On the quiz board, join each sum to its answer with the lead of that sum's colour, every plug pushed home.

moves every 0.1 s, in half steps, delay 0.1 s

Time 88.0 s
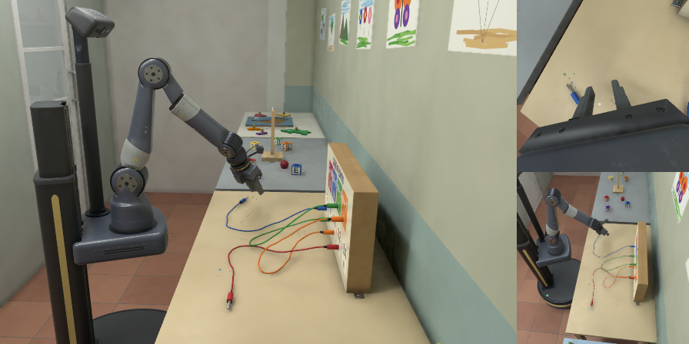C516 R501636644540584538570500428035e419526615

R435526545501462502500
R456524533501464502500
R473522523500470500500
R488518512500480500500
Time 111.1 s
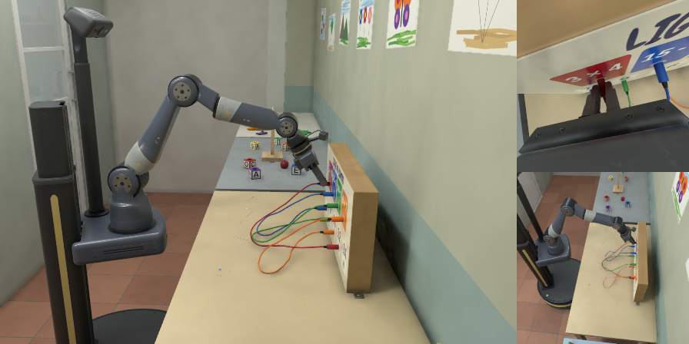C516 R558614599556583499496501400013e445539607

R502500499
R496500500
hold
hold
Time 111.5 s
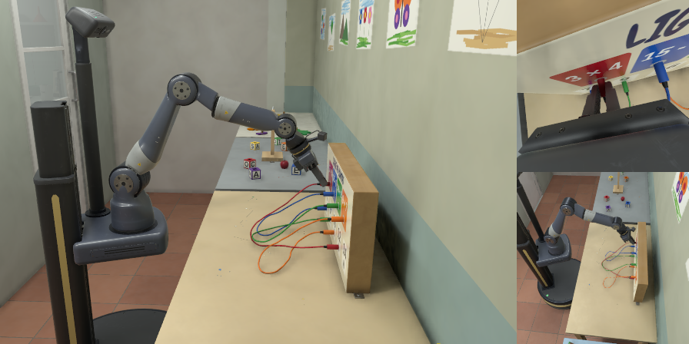C516 R558614599558582498496501400013e444537607

hold
hold
hold
R497498499
hold
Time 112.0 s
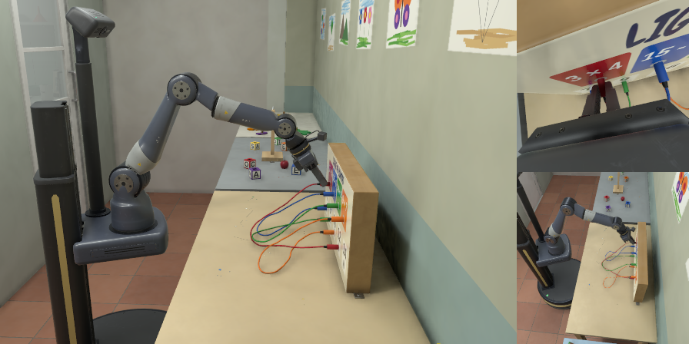C516 R558614599558582498496501400013e444537607

hold
hold
R497498499500500500522
hold
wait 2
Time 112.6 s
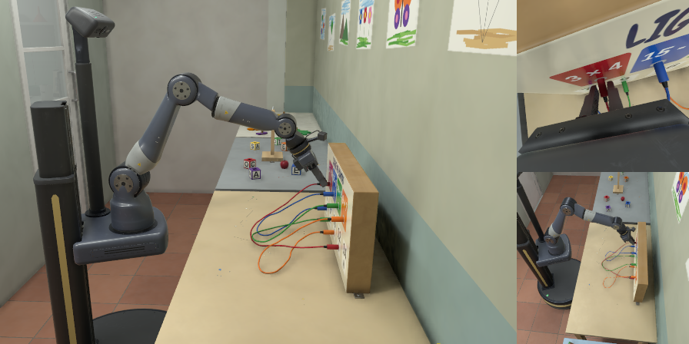C516 R558614599557582498496501400023e444537607

hold
hold
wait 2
R496496500
R487488501
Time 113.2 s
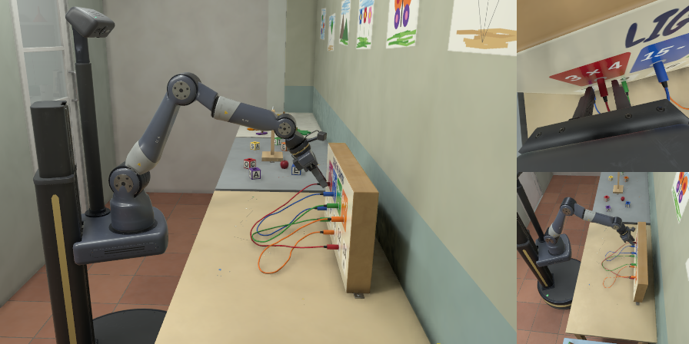C516 R558614599558582498496501400035e443537607

R476478500499500498500
R461464500
R443456500
R426454501501498502500
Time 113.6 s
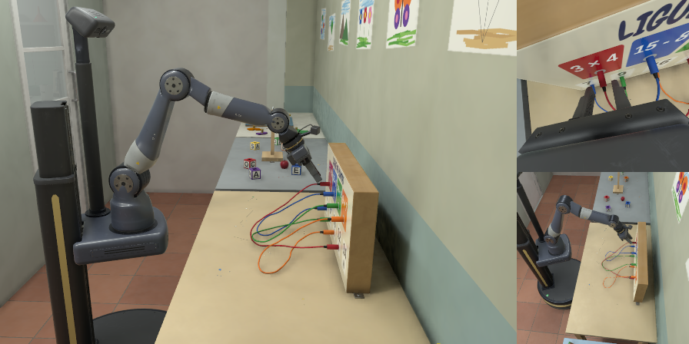C516 R551608599559581498496500400035e438534608

R416460503
R411468503
R415476501
R426482501499500503500
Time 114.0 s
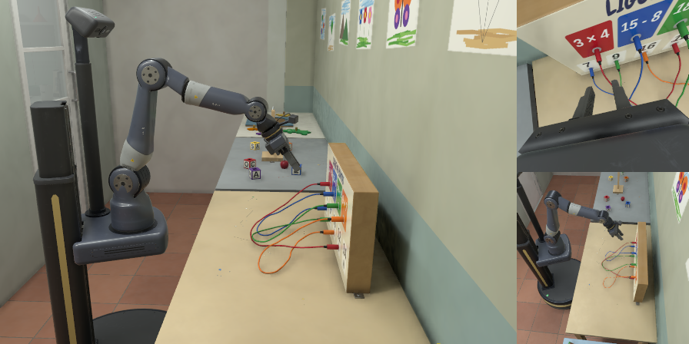C516 R533600600558581499497501400035e420526609

R444490501
R465496500
R484498498
hold
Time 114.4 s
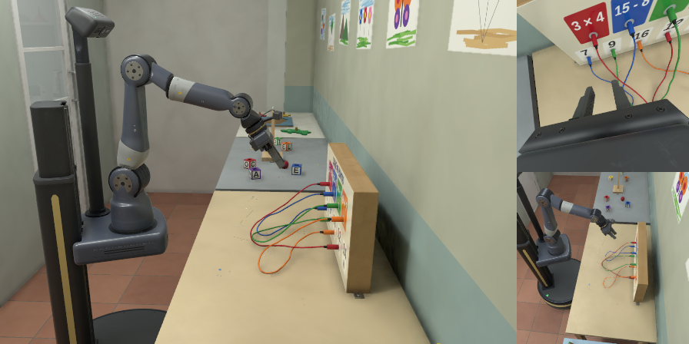C516 R522598600557582498497500400035e408523610

R498500501
hold
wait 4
R501500497
hold
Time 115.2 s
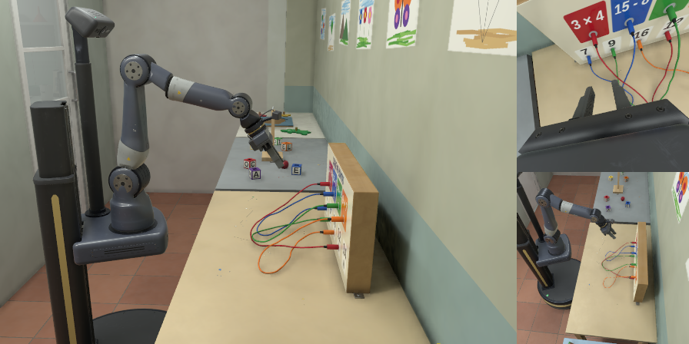C516 R522598600557582498497500400035e408523610

hold
hold
hold
hold
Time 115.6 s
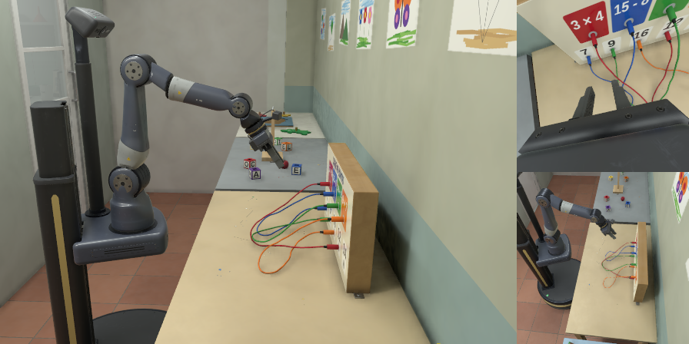C516 R522598600557582498497500400035e408523610

hold
hold
hold
hold
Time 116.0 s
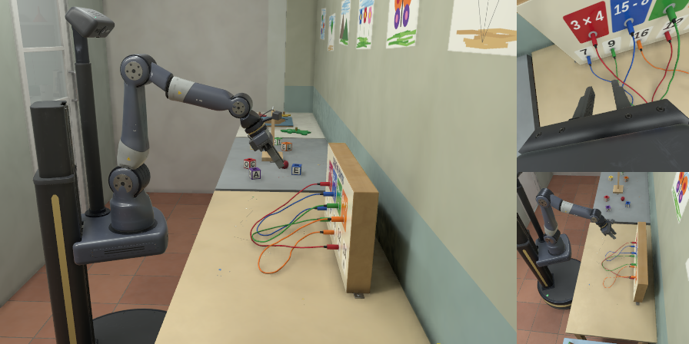C516 R522598600557582498497500400035e408523610

done
